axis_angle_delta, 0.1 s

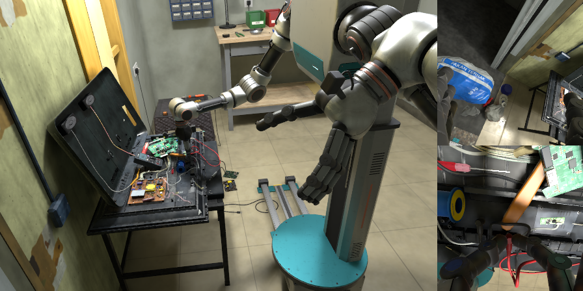R 565 -297 91, -5 1 -100, 15 -99 -2, 4, tips 0 -12 145, 23 96 135, 0 9 147, -23 93 137. L 373 560 588, 75 -2 -66, 26 -91 33, 126, tips 0 76 145, 23 -74 147, 0 -74 147, -23 -74 147. Base. Camera 509 953 855, -6 -86 -51, -99 12 -7

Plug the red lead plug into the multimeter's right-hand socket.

right position: -0.2 0.0 1.9; rotation: 0.58 0.81 -0.02 0.2; gripper: 0.0; thumb: 0.0 0.5 -0.2; index: 0.0 0.0 0.0; middle: 0.0 -0.9 -0.3; ring: 0.0 -0.3 0.2
left position: 0.0 0.0 0.0
base: 0.0 0.0 0.0
